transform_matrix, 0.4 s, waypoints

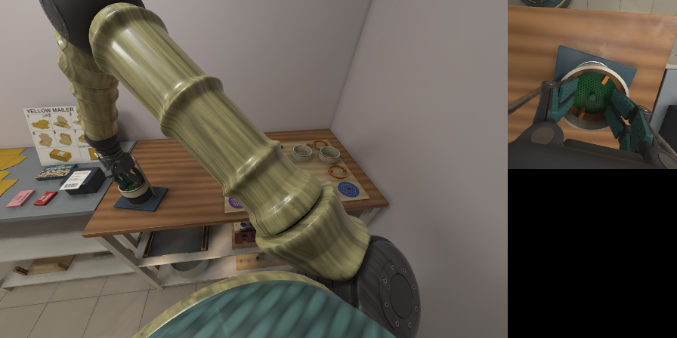R 841 -53 106, 0 0 -100, 78 63 0, 68. Base. Head -44 43. Camera 109 -57 677, 53 -51 -68, -69 -72 0
matrix: -0.626 0.780 0.004 0.841 0.780 0.626 -0.001 -0.053 -0.003 0.003 -1.000 0.106; gripper: 0.068
base: 0.000 0.000 0.000
head: -0.767 0.751

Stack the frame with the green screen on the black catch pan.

matrix: -0.626 0.780 0.003 0.842 0.780 0.626 0.000 -0.053 -0.002 0.003 -1.000 0.095; gripper: 0.069
